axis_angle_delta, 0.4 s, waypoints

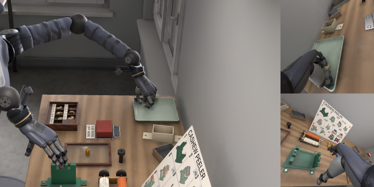R 503 -404 215, 0 0 -100, 100 0 0, 96, tips 15 -12 123, 21 106 124, 4 106 125, -13 107 122, -28 104 102. L 662 307 4, 0 0 -100, -85 52 0, 12, tips 17 -28 106, 18 -66 107, 6 -43 74, -10 -41 66, -21 -39 60. Base. Camera 988 -1451 1121, -17 85 -51, 97 23 6

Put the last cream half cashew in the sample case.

left position: 0.0 0.1 -0.5; rotation: -0.35 -0.44 0.82 0.1; gripper: 1.1; thumb: 0.0 -0.1 0.0; index: 0.0 0.0 0.0; middle: 0.0 0.0 0.0; ring: 0.0 0.0 0.0; little: 0.0 0.0 0.0
base: 0.0 0.0 0.0
